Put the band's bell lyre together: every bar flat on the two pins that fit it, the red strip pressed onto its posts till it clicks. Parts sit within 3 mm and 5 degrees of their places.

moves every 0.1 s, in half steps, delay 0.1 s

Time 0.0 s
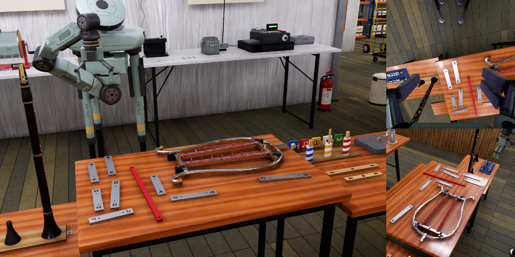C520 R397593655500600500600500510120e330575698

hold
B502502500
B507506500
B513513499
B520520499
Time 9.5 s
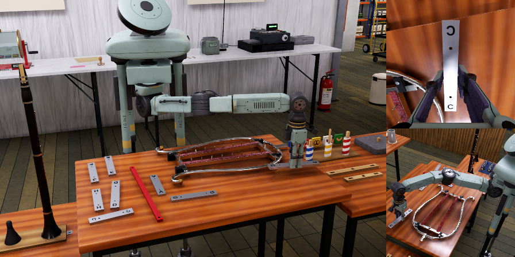C520 R598663602500600499512499401029e511610623

R473446539502540501500
R466460550502552501500
R463474555502556501500
R461482558502558501500
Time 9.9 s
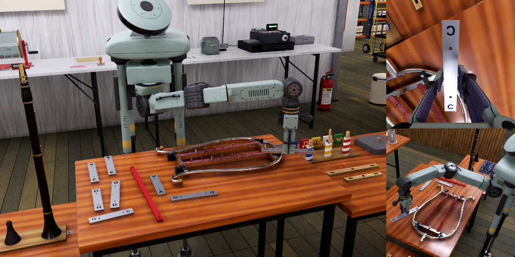C520 R592652610500600499483499401029e504602620

R460488560502558501500
R459494561502558501500
R459496561500558500500e460488481
R459500561500558500500e468504480
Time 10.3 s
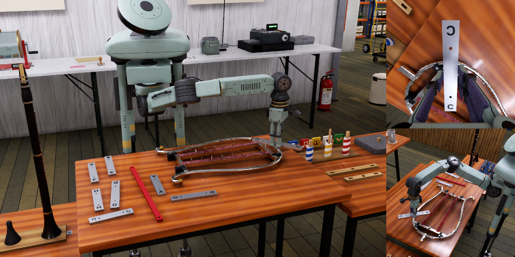C520 R584650623500600499444500417029e495596616

R458502559502556501500e475514479
R460504560502558501500e476504485
R460506560502560501500e480506487
R462508556502552501500e483508489
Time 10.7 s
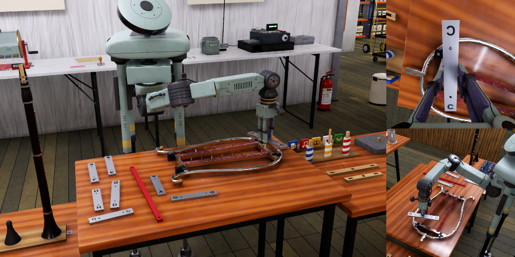C520 R575651635500600499415500447029e489596612

R468512551502542501500e486506491
R475520539502528501500
R483532527500514500500
R490532515
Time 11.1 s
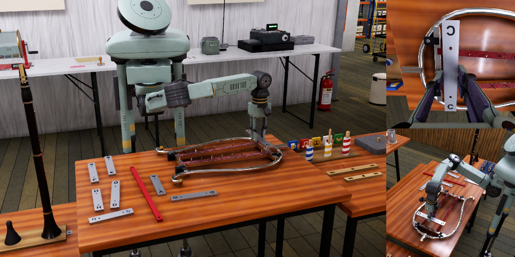C520 R569654645500600500404500471029e486597610

R496518507
hold
hold
R501498498
R500500500
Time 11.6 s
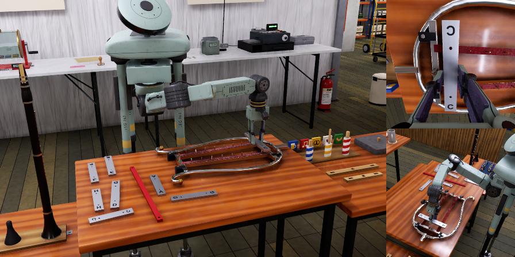C520 R568658646500600499404500471029e485598610

R498504503
R497508505
R498512503
R501516503
